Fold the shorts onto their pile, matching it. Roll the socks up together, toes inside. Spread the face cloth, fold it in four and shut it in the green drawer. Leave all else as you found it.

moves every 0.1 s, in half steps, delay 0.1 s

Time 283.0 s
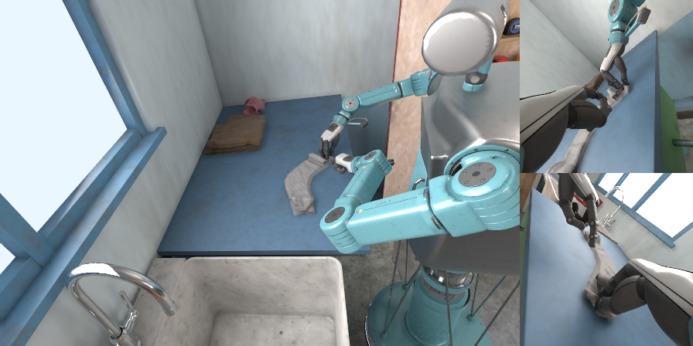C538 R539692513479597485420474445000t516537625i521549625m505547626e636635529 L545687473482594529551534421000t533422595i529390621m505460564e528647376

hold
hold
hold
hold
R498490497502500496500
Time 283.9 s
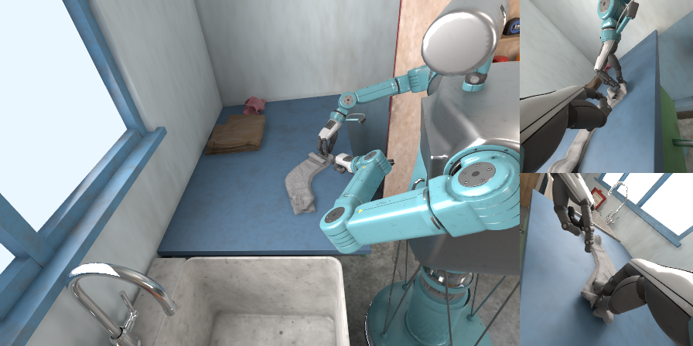C538 R538688512486598490419483444000t516538625i522549625m505546625e633632531 L545687473482594529551534421000t533422595i529390621m505460564e528647376

R490486493513500481500
R489490491514500478500
R487492492516500478500
R487494492518500477500
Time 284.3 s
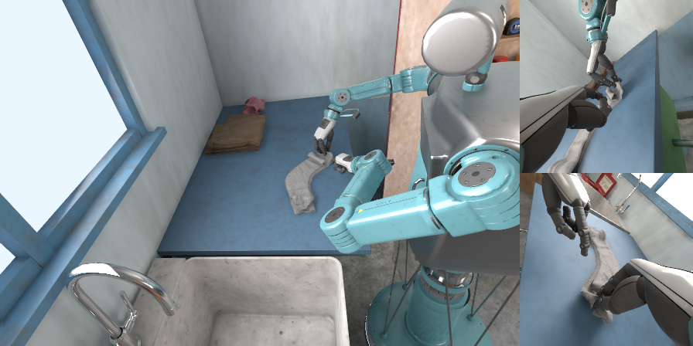C538 R536685510501600500418501442000t516538625i522549625m505546625e626632532 L545687473482594529551534421000t533422595i529390621m505460564e528647376

R486496491517500475500
R486498491517500475500
R485500489517500475500
R482500489517500475500
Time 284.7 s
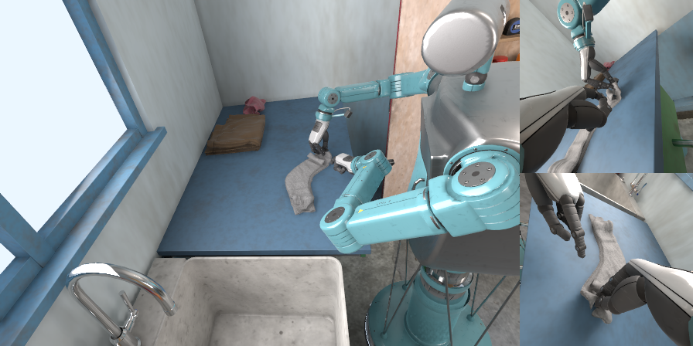C538 R534684509519597513420523444000t516538625i522549625m505546625e614635530 L545687473482594529551534421000t533422595i529390621m505460564e528647376

R481500487518498477500
R481502487520498476500
R479504485518498474500
R478506486517498475500
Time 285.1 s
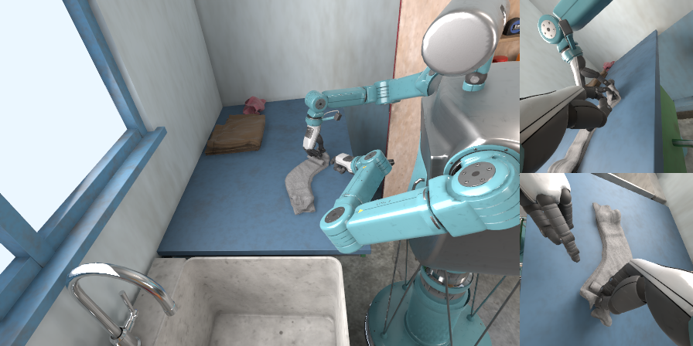C538 R531684507536590526427544448000t516538625i522549625m505546625e600638526 L545687473482594529551534421000t533422595i529390621m505460564e528647376

R478506486518498477500
R479506485518500477500
R479506485516500478500
R481510487516500478500
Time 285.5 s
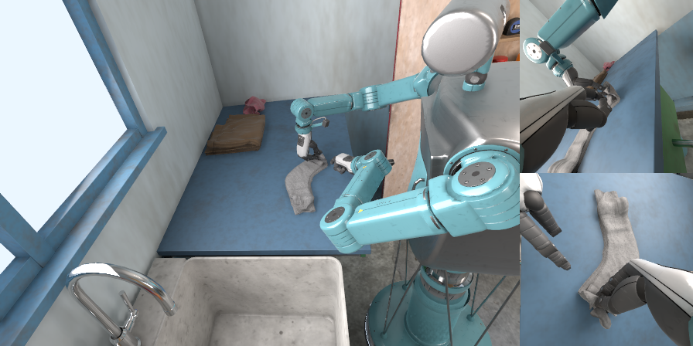C538 R527685504551578537437563454000t516538625i522549625m505546625e585638519 L545687473482594529551534421000t533422595i529390621m505460564e528647376

R483512487515500479500
R483514487514498482500
R485516489514498482500
R485516489513500483500
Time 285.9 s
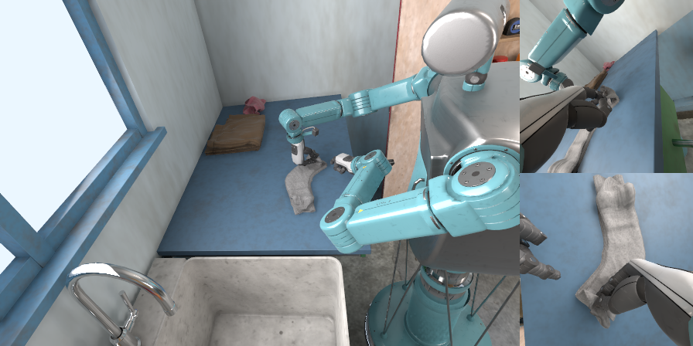C538 R523687502562565545448576462000t516538625i522549625m505546625e574638511 L545687473482594529551534421000t533422595i529390621m505460564e528647376

R486514491512500486500
R491508494507500492500
hold
hold
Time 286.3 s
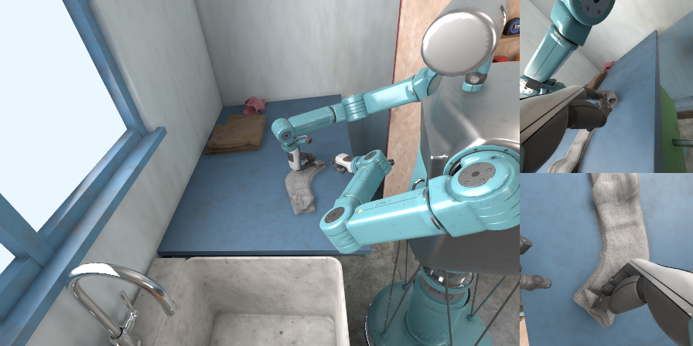C538 R521689501567556549455583467000t516538625i522549625m505546625e566637504 L545687473482594529551534421000t533422595i529390621m505460564e528647376

hold
R496502498 L486500515e507506502
R492504496 L471500531e515512507
R490504497 L465502540e518514511
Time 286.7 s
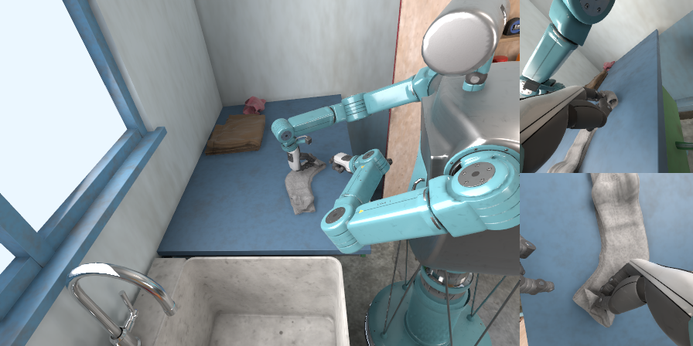C538 R521689500567556549454583467000t516538625i522549625m505546625e566637504 L543687475482594529551534421000t533422595i529390621m505460564e529648376

R489504498 L463504541e518512514
R490502497 L465504538
R492502496 L469504532
R494502499 L479506525
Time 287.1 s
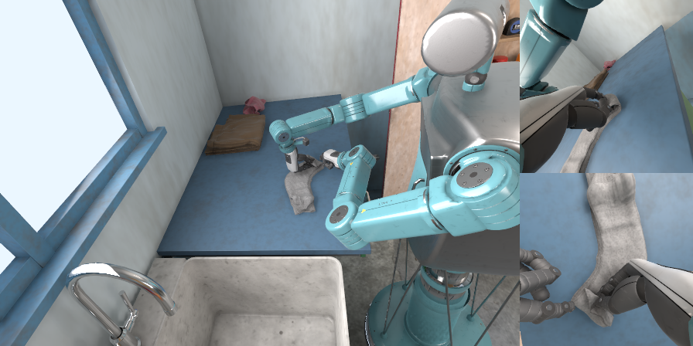C538 R519690500567556549454583467000t516538625i522549625m505546625e564636502 L536688483482594529551534421000t533422595i529390621m505460564e532650380

R497502500 L487508517
L493512510
L495518506
L497522502
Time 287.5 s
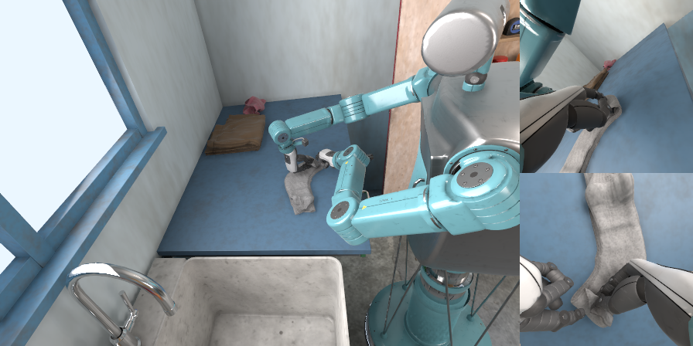C538 R518690500567556549454583467000t516538625i522549625m505546625e564636501 L533690487482594529551534421000t533422595i529390621m505460564e533649382

L498524501
L498524501
L501522502
L500514500
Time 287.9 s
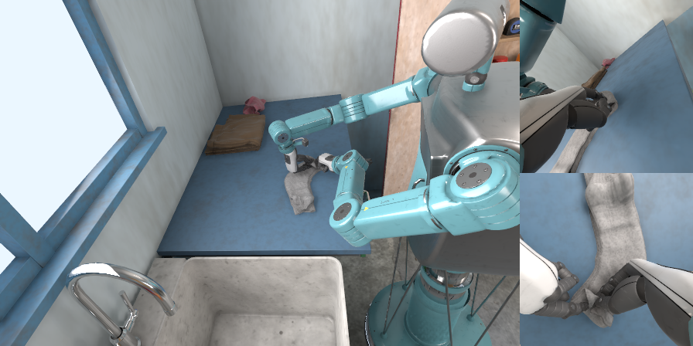C538 R518690500567556549454583467000t516538625i522549625m505546625e564636501 L533695487482594529551534421000t533422595i529390621m505460564e535651383

hold
hold
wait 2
R499498498498500501500m501488493
R496496498t503528486i497484492m500497496 Li500501500
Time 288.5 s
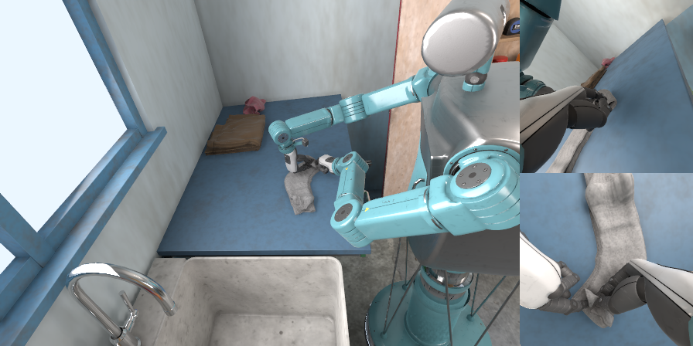C538 R518690500567556549454583467000t516538625i522549625m505546625e564636501 L533696487482594529551534421000t533422595i529390621m505460564e536651382

R496494498498500504500t500503497i499508501m500514501
R495492496496500505500t499484499i500521501m500525501
R496492498496500505500t499479500i500524500m500522501
R496492498496500505500t500479501i499521499m500518500
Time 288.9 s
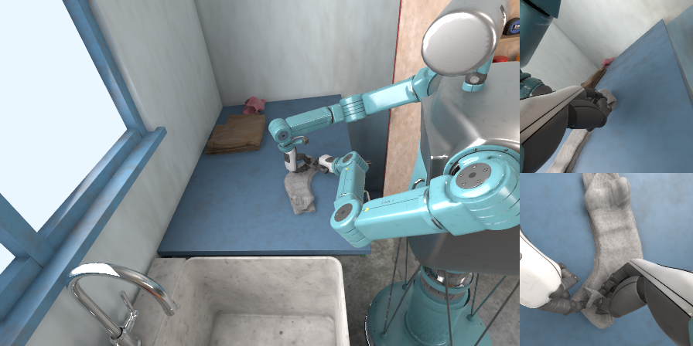C538 R517689499565559547452581465012t515534624i522560626m504561625e564636502 L533696487482594529551534421000t533422595i529390621m505460564e536651382

R497492500495500506500t500491500i499509499m500514500
R498490501493500510500t500498500m500512500
R500486503489500515500m500510500
R501482504484500519500i500499500
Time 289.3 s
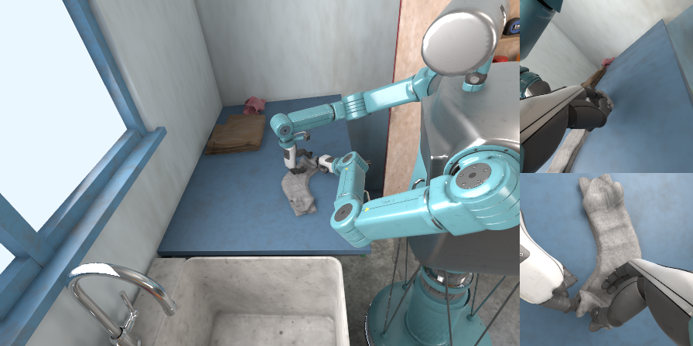C538 R516687499561566545447575462040t515520624i521574625m504576624e566636504 L532696487482594529551534421000t533422595i529391621m505460564e536651382

R501482504482500523500m500501501
R502482506482500526500m500495501
R503484508482500526500
R504488509480500524500m500495500
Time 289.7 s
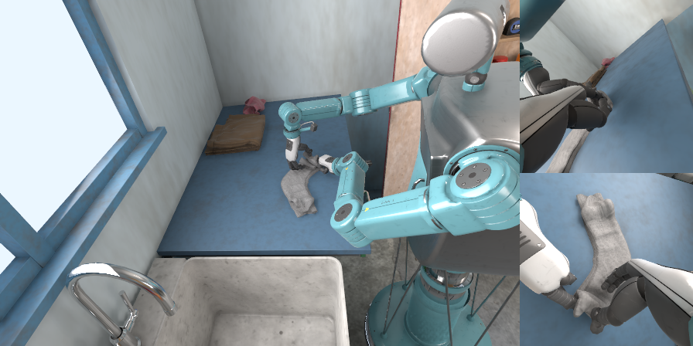C538 R516683499547581535435559453040t515520624i521573625m504577625e574637512 L533696487482594529551534421000t533422595i529391621m505460564e536651382

R508492511480500524500
R511492512480500524500
R513492515480500524500
R515492517482500526500e562500531
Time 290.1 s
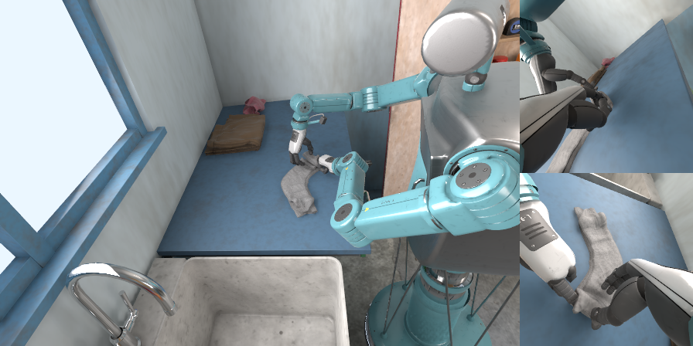C538 R517682501531592523426539445039t515520624i521573625m504574625e585639519 L533696487482594529551534421000t533422595i529391621m505460564e536651382

R517494517482500526500
R517496517480500524500
R516500515482500523500
R515500514482500523500
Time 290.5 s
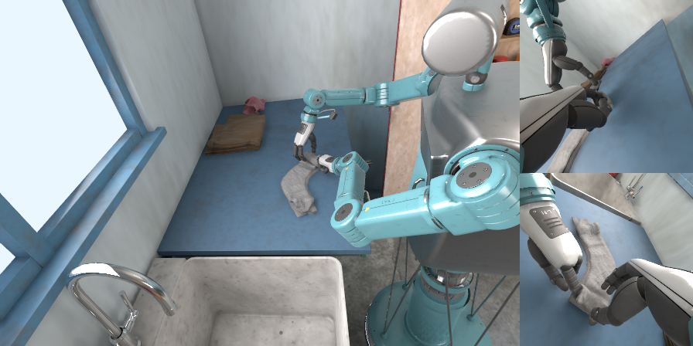C538 R520681504513599509420516442039t515520624i521573625m504573625e599640525 L533696487482594529550534421000t533422595i529391621m505460564e536651382

R515502514482500523500
R515504514484500522500
R515506514485500521500
R515508511485500521500
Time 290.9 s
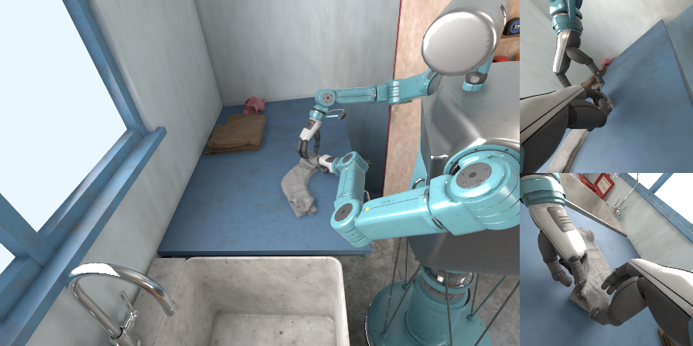C538 R523681507496600497420495441039t515520624i521573625m504573625e612640527 L533696487482594529551534421000t533422595i529391621m505460564e536651382

R515508511484500519500
R515510511486500518500
R514510509487502517500
R511510509489502515500
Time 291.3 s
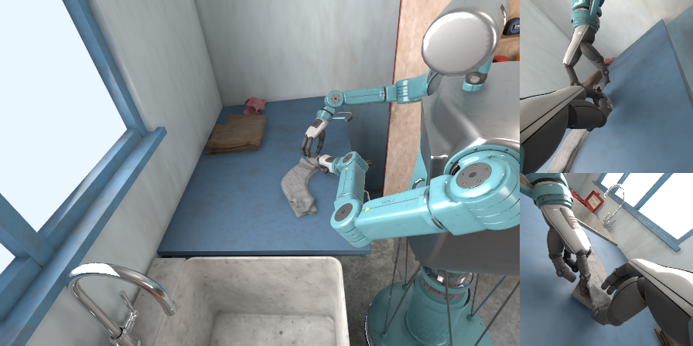C538 R525683509482597486422477442039t515520624i521573625m504573625e621641527 L533696487482594529551534421000t533422595i529391621m505460564e536651382

R508506507494500509500
hold
hold
hold
hold
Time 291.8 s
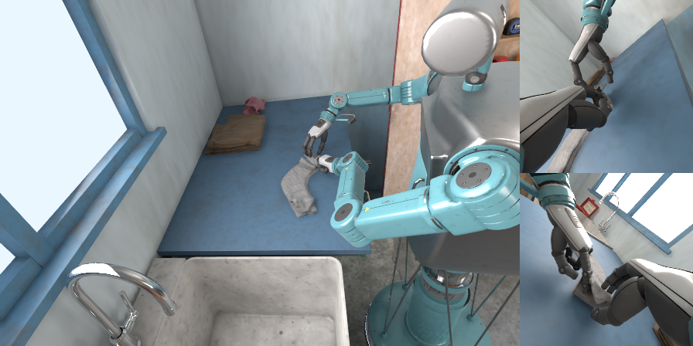C538 R526684510476596483423471444039t515520624i521573625m504573625e625642526 L532696487482594529551534421000t533422595i529391621m505460564e536651382

R494504495498500501500
R489510491
R490514490498500501500
R494516495
R496520498
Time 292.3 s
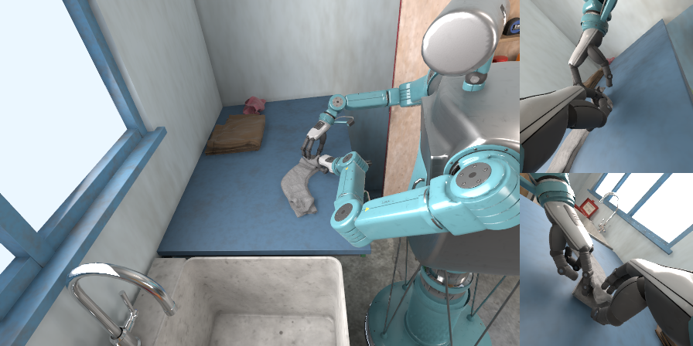C538 R525685508476595481423469444039t515520624i521573625m504573625e624644525 L532696487482594529551534421000t533422595i529391621m505460564e536651383

R499520498
R500520500
R500520500
R500512500
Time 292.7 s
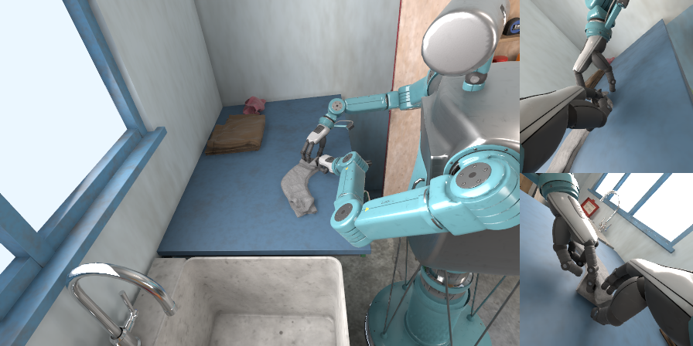C538 R524690508476595481423469444039t515520624i521573625m504573625e623646524 L533696487482594529551534421000t533422595i529391621m505460564e536651383

hold
hold
hold
R499504498498500504500t500502500i500498500m500497500 L502494499
R497504500496500508500t500504500i500496500m500495500 L502488496
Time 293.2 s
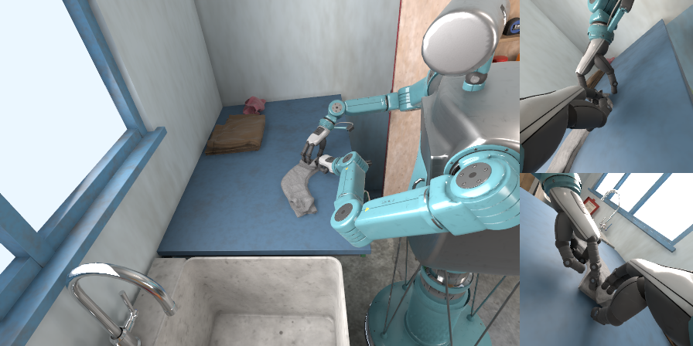C538 R524691508476595481423469444038t515520624i521573625m504574625e623647523 L533696487482594529551534421000t533422595i529391621m505460564e536651383

R496504498494500509500 L504484495
R496506498493500508500t500503500i500496500m500495500 L502484493
R498504497493500508500t500503500i500496500m500495500 L504486492
R498504497493500510500t500503500i500496500m500495500 L503486490
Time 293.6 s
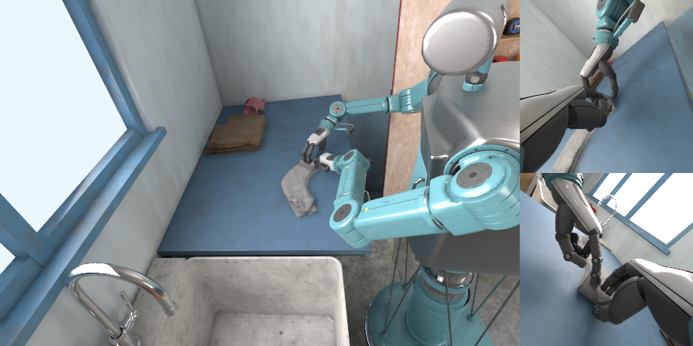C538 R523691507470593478425463445030t515525624i521569625m504569625e623649522 L533693486482594529550534421000t533422595i529391621m505460564e535651382

R496504498491500511500i500496500m500495500 L505488489
R498506497489500513500t500503500i500496500m500495499 L506490488
R498504497489500515500i500496500m500494500 L506492488e491496491
R496504498487500517500t500502501i500496500m500495500 L505492486500498500500e491496491
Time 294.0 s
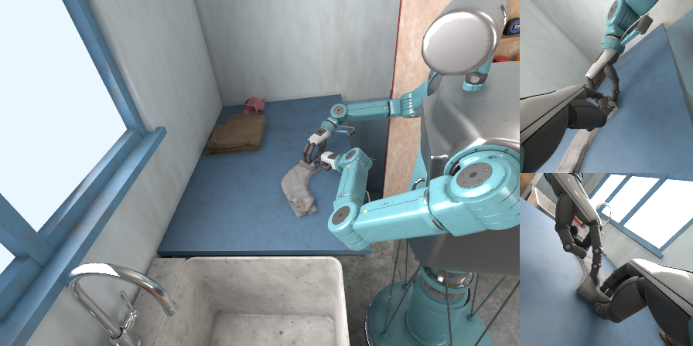C538 R523691507463589472428454448020t515529624i521565625m504563625e624653519 L534690484482594529551534421000t533422595i529391621m505460564e533651380

R495504496t500502501i500495500m500495500 L505494484
R494504495498500504500t499502501i500495500m500494500 L507494482
R492504493t499503500i500495500m500494499 L507494482500498500500
R494504495t499504500i500495500m500494500 L506496481
